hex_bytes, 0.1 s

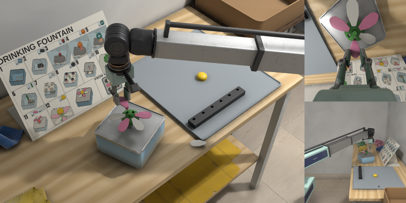R -92 938 911, 0 100 0, -85 1 -53, 26. Base. Camera 1109, 0 72 69, 100 0 0

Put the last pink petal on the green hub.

800800800800800800FFF800800800
